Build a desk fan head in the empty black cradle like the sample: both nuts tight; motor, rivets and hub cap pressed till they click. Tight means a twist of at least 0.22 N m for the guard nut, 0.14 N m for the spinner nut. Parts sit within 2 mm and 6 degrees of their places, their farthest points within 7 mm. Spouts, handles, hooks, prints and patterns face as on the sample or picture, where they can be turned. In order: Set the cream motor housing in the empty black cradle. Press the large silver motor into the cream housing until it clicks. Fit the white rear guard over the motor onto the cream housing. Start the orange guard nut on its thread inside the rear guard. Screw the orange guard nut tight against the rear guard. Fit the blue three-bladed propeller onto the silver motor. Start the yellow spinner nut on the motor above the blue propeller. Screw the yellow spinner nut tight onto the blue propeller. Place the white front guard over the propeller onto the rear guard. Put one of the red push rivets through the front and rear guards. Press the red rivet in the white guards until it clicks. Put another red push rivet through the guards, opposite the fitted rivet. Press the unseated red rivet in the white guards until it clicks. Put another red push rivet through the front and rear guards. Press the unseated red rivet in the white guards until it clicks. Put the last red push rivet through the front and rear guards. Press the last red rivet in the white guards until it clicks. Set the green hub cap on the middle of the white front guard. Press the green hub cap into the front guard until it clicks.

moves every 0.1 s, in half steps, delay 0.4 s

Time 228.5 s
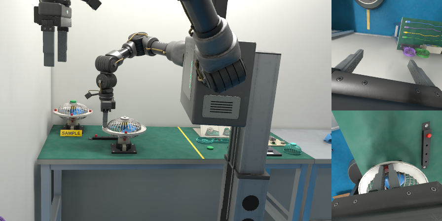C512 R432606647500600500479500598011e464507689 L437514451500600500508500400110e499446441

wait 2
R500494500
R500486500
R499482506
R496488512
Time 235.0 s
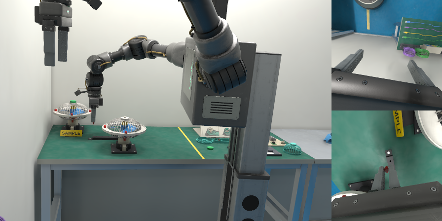C512 R410607676499600500480500598011e465511690 L437513451500600500508500400110e499447442

R499508498
hold
hold
hold
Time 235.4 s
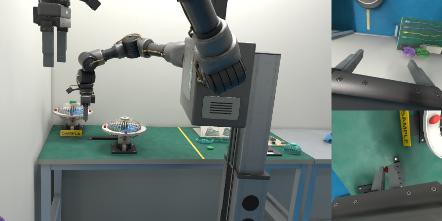C512 R403606670500600501481499598011e458510682 L437514451500600500508500400110e499447442

B498500496
B492500486
B483500470
R506498506 L506498506 B474501453
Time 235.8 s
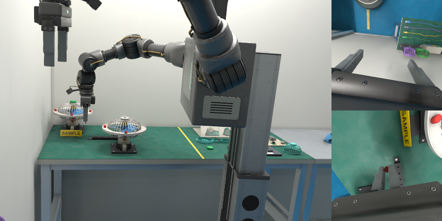C512 R403606670500600500482500598011e457511682 L437514451500600500508500400110e499447442

R509496506498500501500 B466502439
B461503431
R505498504 B459503427
L502500499501500502500 B459503428
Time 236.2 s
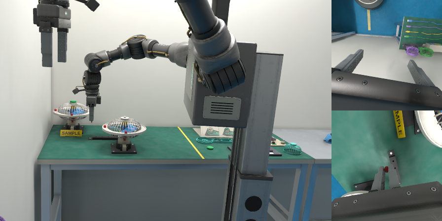C512 R413607677501600501487499599011e465511685 L435514457501600500503500400110e498447444

B460503431
B464502439
B471502450
R496500498 B479501464
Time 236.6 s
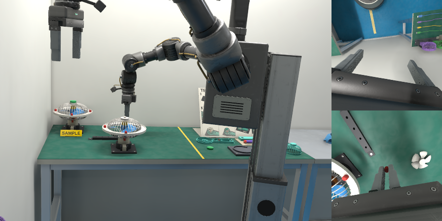C512 R458606704500600500507500600011e507511700 L435514484500600500482500402110e492447457

R493502497 L493502497 B488501479
hold
R491502497 L491502494499500498500
R493500497
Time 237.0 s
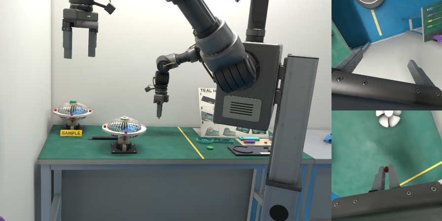C512 R498606718500600500524500597011e549511706 L438513505499600501466500406110e490447469

hold
hold
hold
hold
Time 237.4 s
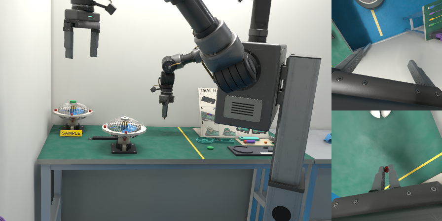C512 R502606719500600500526500597011e557511706 L438514507500600500464500407110e490447471

hold
R496486493
R492470481500498500500
R481454450500494500500
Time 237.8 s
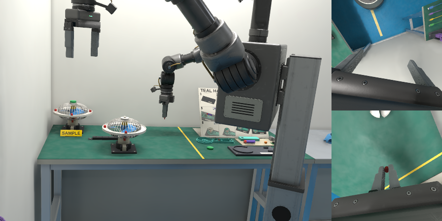C512 R503606719500600500526500597011e556511706 L439513507500600500464500407110e490447472

R469450417500488500500
R457454387500484500500
R448462371499482498500
R445474366499480498500
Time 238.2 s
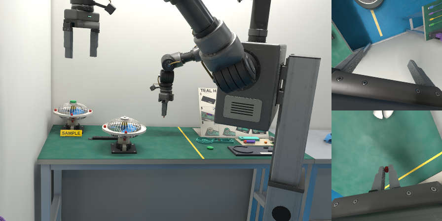C512 R501603716500600500525500597011e557509706 L438514507500600500464500407110e490447472

R445484366499476498500e430482453
R448494367500474500500
R448502367500472500500
R452520376498466501500
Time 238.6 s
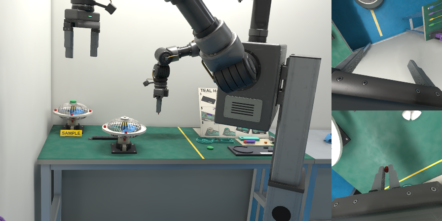C512 R493594694500600500515500599011e551504702 L438514507500600500464500407110e490447472

R458536393498464501500
R474542436498474501500
R487538470500486500500
R498524494
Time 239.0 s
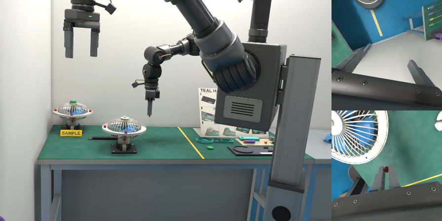C512 R482593668500600501496499600011e536502692 L438513507500600500464500407110e490447472

hold
hold
hold
hold
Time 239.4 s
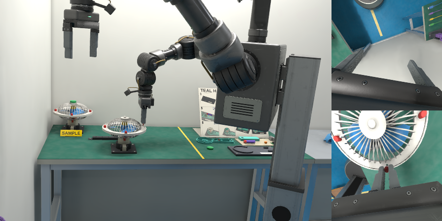C512 R477600656500600500481500598011e526507683 L438514507500600500464500407110e490447472

R499508503
R499516503
R501520502
R500518500
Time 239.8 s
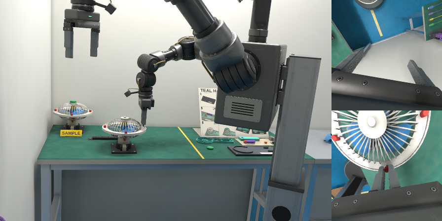C512 R477601656500600500480500598011e526507683 L438514507500600500464500407110e490447472

hold
hold
R500500500
hold
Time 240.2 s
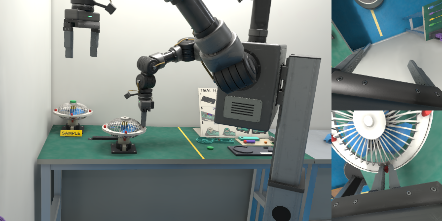C512 R477604656500600500480500598011e525509683 L438514507500600500464500407110e490447472

hold
R500500500500500500511
hold
hold
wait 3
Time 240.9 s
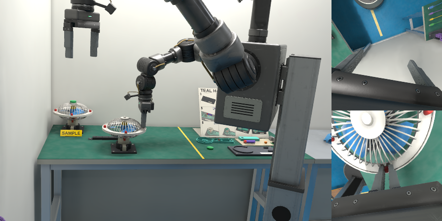C512 R477605656500600500480500598011e525510683 L438514507500600500464500407110e490447472

R502494499
R502486499
R501484504
R500488514
R499496520
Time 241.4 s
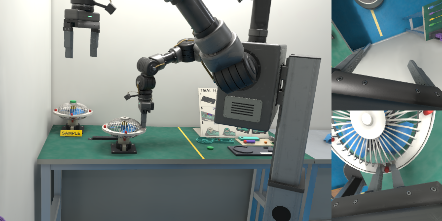C512 R477605656500600500480500598022e525510683 L438514507500600500464500407110e490447472

R499502520
R500506514
R503510508
R504512502
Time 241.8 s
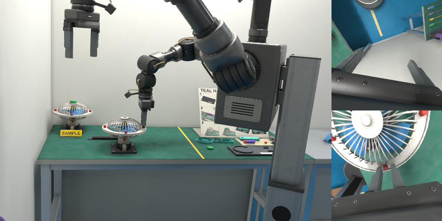C512 R477603657500600500480500598022e526509683 L438514507500600500464500407110e490447472

R506514501
R506520501
R503524501
R500526500
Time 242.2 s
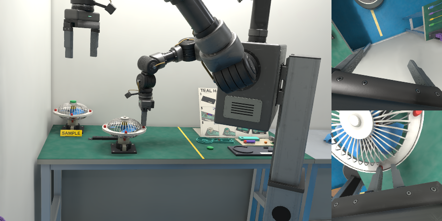C512 R477604660500600500480500598022e527509684 L438514507500600500464500407110e490447472

R498530501500500500500
R498532501
hold
hold
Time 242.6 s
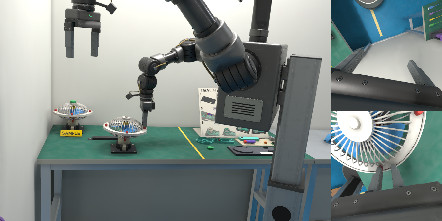C512 R478605660500600500480500598021e527510685 L439513507500600500464500407110e490447472

hold
R498520501
R498508501e498492497
R496500501e498488497
R493494500
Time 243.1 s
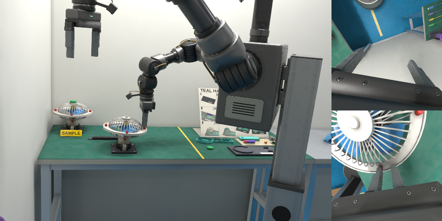C512 R478605660499600499480501598021e528511685 L439513507500600500464500407110e489447472

R492488498
R496486498501500502528
R499482498
R506480501500500500500
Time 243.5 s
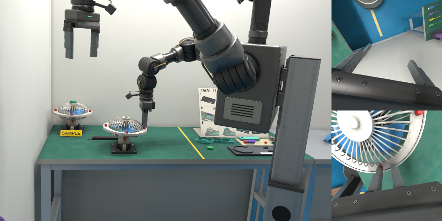C512 R478605660500600499480501598022e527509685 L438514507500600500464500407110e490448472

R524488503
R549498508
R584508514
R613514519
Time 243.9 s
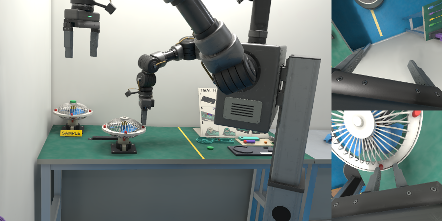C512 R477602660499600500480500598037e527507684 L438513507500600500464500407110e490447472

R631520521
R639524521
R640526520e595514560
R639526518e594514551
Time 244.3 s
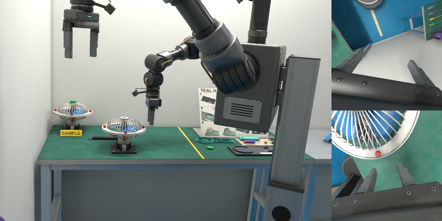C512 R489602662500600500480500598050e533506690 L438514507500600500464500407110e490447472

R632522518
R625522518
R613526519
R603530521
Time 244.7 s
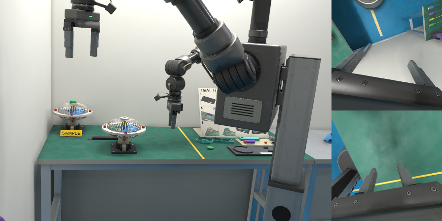C512 R512606666499600500480500598050e551509703 L438513507500600500464500407110e490447472

R608536525
R613540526
R605538521
R584534519
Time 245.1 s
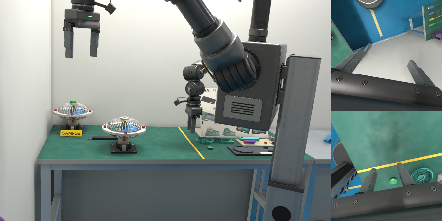C512 R539611670499600500480500598050e570513712 L438514507500600500464500407110e489447472

R551534512
R521538506
R501540502
R497538499
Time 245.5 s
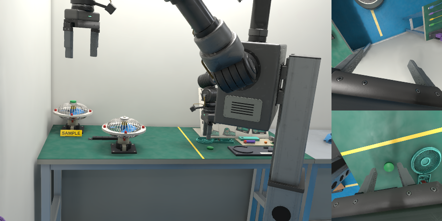C512 R560618674500600500480500598050e593519715 L438513507500600500464500407110e489447472

R500524500
hold
hold
hold
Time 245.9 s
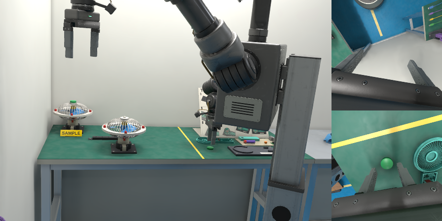C512 R565626675500600500480500598050e599523715 L438514507500600500464500407110e489447472

hold
R497510499
R496522498
R497526499
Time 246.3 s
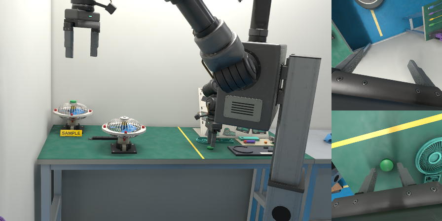C512 R565628675500600500480500598050e598524715 L438513507500600500464500407110e489447472

R498522501500500500460
R498514501500500500460
R500506500500500500460
R502500499500500500460
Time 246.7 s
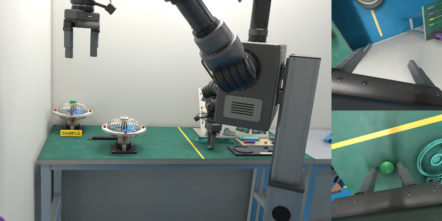C512 R564631675500600500480500598050e597525715 L438514507500600500464500407110e489447472

R502498499500500500467
R500500500
R500498500
R500484500
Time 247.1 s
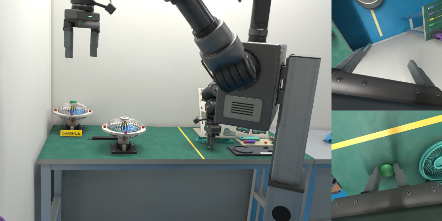C512 R564633675500600500480500598032e596527714 L438514507500600500464500407110e489447472

R500466500
R500446500
R499436498
R492444498
R478462495
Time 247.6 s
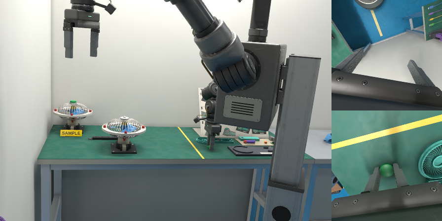C512 R564631675500600500480500598032e597527715 L438514507500600500464500407110e489447472

R448468491
R420464484
R394458477
R379452472e374466483
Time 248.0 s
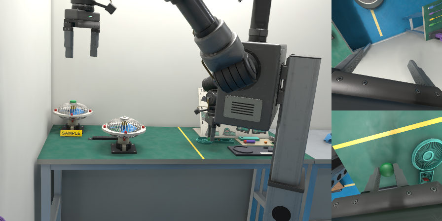C512 R563620675500600500480500598032e600522715 L438513507500600500464500407110e489447472

R370448471e373460471
R370446474e384456466
R371446472e391456459
R374444473e401454455
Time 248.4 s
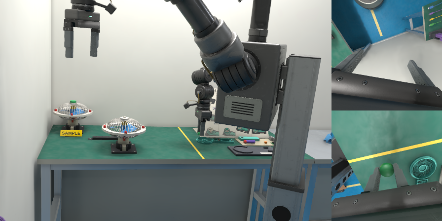C512 R547613672500600499480501598032e585519714 L438514507500600500464500407110e489447472

R375438470e405436448
R378436471e410440440
R375440470e415448436
R374456469501500502500
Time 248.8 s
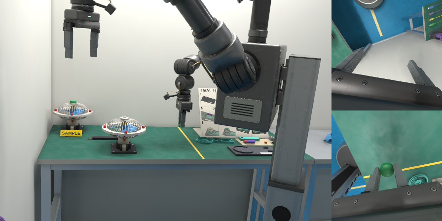C512 R524604667501600500480500598032e561510708 L438514507500600500464500407110e490447472

R366472469
R363484471
R364494472
R367496473
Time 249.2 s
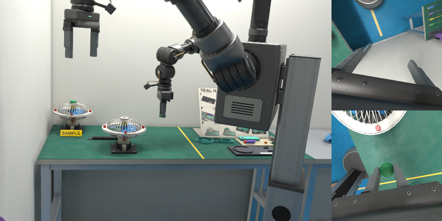C512 R496591660501600499480501598032e543499697 L438514507500600500464500407110e489447472

R389500477
R417504483
R454512492
R480516499
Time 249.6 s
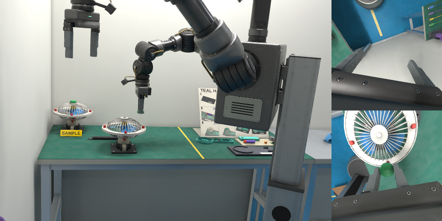C512 R470587655501600500480501598032e525498680 L438514507500600500464500407110e490447472

R497514502
hold
hold
hold
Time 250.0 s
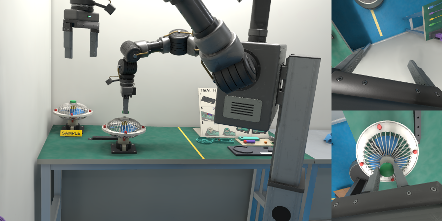C512 R455588651500600500480500598032e513501663 L438514507500600500464500407110e489447472

R498506501
R497514499
R498518501
R500516500
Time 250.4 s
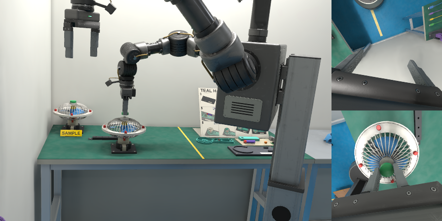C512 R455590652500600500480500598032e513502662 L438514507500600500464500407110e489447472

R500510500
hold
R500500500500498500500
hold
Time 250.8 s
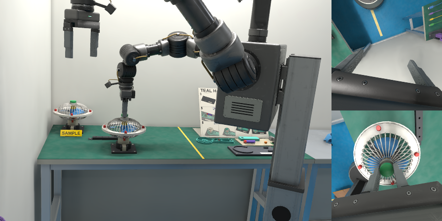C512 R454592652500600500480500598032e512504662 L438514507500600500464500407110e489447472

R500500500
hold
R500500500500500500510
R500500500500500500508
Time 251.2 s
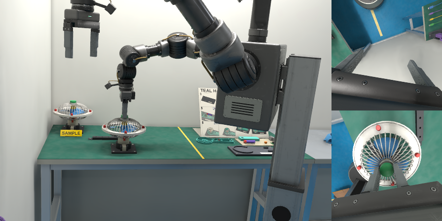C512 R454593652500600500480500598032e512504662 L438514507500600500464500407110e489447472

hold
hold
R502494499
R503484501
R503480501
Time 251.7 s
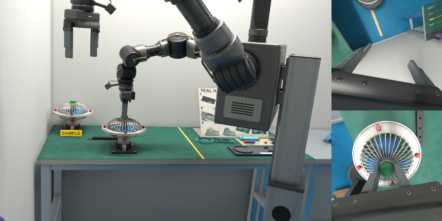C512 R454593652500600500479500598042e512505662 L438514507500600500464500407110e489447472

R501486502
R500494500500500500460
hold
hold
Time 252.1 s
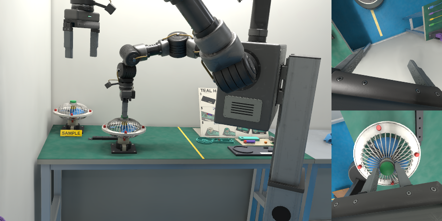C512 R454591652500600500479500598040e512504662 L438514507500600500464500407110e489447472

hold
hold
hold
R503502501
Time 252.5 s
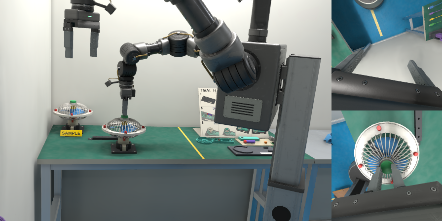C512 R454590652500600500479500598016e512503662 L438514507500600500464500407110e489447472

R500508500
R500514500
R500518500
R502520499
R501526502
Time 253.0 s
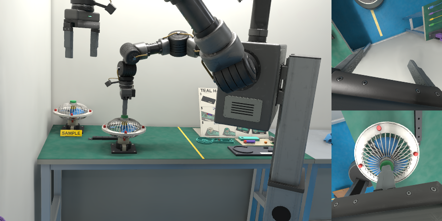C512 R454590652500600500479500598000e512503662 L438514507500600500464500407110e489447472

R500526500499500498500
hold
hold
hold
